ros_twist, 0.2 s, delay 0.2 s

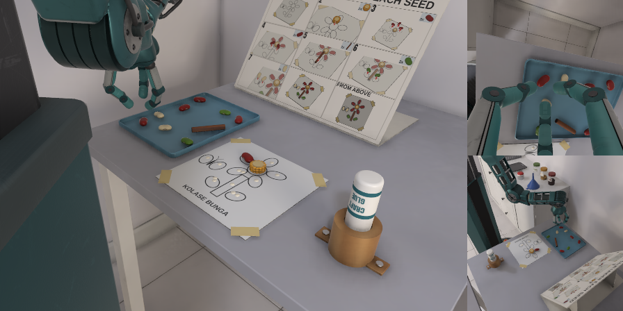R 490 36 66, 24 2 -97, 50 -86 10, 28, tips 0 -23 152, 19 11 152, -20 11 152. Base. Camera -205 -182 366, 85 3 -52, 5 -100 3

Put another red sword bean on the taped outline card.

twist: {linear: {x: 0.018, y: -0.002, z: -0.044}, angular: {x: -0.01, y: 0.36, z: 0.00}}
gripper: {position: 0.033}
thumb: {thumb_x: 0.000, thumb_y: -0.013, thumb_z: 0.000}
index: {index_x: 0.017, index_y: 0.003, index_z: 0.000}
middle: {middle_x: -0.015, middle_y: 0.006, middle_z: 0.000}
cmd_vel: {linear: {x: 0.000, y: 0.000}, angular: {z: 0.00}}
